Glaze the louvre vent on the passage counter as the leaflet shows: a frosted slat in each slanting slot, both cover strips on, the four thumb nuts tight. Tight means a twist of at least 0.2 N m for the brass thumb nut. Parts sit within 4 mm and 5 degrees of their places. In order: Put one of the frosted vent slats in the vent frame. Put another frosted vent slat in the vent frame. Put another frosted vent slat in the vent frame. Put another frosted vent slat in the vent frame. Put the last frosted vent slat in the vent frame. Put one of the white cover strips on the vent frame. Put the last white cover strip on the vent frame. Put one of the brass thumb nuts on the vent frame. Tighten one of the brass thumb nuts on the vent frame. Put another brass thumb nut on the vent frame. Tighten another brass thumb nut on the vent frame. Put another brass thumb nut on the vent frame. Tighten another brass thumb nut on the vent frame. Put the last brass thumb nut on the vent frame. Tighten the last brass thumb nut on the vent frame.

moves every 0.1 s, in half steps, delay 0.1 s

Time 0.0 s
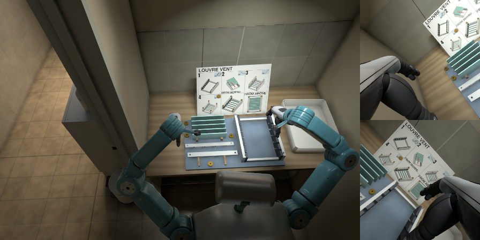C556 R599733402500600500488500599096t515488623i521606624m504606625e657729358 L490719384500600500512500401096t515512623i521394624m504394625e447719331

hold
B500505499
B499518495
B498534491
B497545489
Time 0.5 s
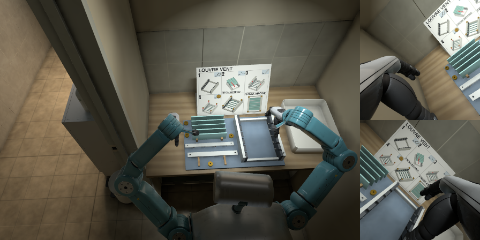C556 R594733400500600500489500599096t515488623i521606624m504606625e651729355 L485719384500600500511500401096t515512623i521394624m504394625e441719331

B497548488
B497542489
B498530492
B499513497
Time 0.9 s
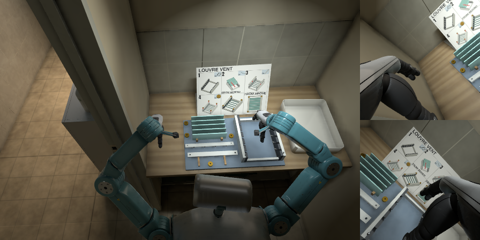C556 R579733395500600500492500600096t515488623i521606624m504606625e635729349 L470719383500600500508500400096t515512623i521394624m504394625e425719332

hold
hold
hold
hold
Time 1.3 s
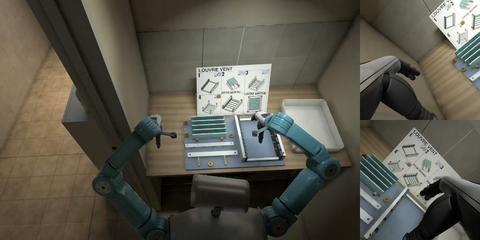C556 R580733395500600500492500600096t515488623i521606624m504606625e635729349 L470719383500600500508500400096t515512623i521394624m504394625e425719332

hold
hold
R482500519t500505501i500495501m500495500
R462500544t500510501i500490501m500489500
R440500568503502500500t500511501i500488501m500488500
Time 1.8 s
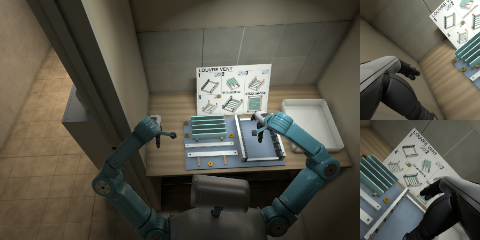C556 R577733398500600500492500600096t515490624i521602625m504604625e631728352 L470719383500600500508500400096t515512623i521394624m504394625e425719332

R428500582504502501500t500513500i500488500m500488500
R420500590504502501500t500512500i500489500m500488500
R418502594504502501500t500512500i500489500m500488500e406482537
R416502595504502501500t500513500i500489500m500488500
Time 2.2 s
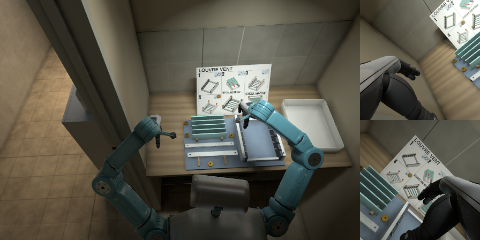C556 R564733413500600501493499600071t515504624i521589626m504590625e619726359 L470719383500600500508500400096t515512623i521394624m504394625e425719332

R418504594507502500500t500512500i500488500m500488500
R420526590507502500500t500510500i500488500m500488500
R427550583506502502500t500509500i500488500m500488500
R441578566t500509500i500487500m500488500
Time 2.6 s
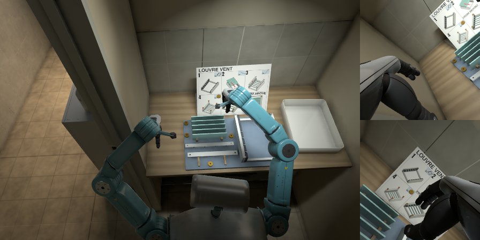C556 R545737435500600504495496600039t515519624i521573626m504573625e592727368 L470719383500600500508500400096t515512623i521394624m504394625e425719332

R456600552504502501500t500510500i500494500m500492500
R465614544t500509500i500494500m500494500e497552529
R466614538t500503499i500496499m500498499e497546525
R470602533t501513496i500488497m500494498
